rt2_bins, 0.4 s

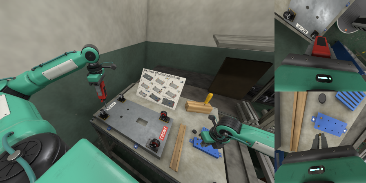R 524 -169 84, 9 5 -99, 49 -87 0, 8. L 385 439 328, 0 1 -100, -87 -50 -1, 42. Base. Camera 121 38 644, 69 41 -60, 51 -86 0

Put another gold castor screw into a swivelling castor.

0 83 185 148 128 127 128 255 128 128 128 128 128 128 181 128 128 128
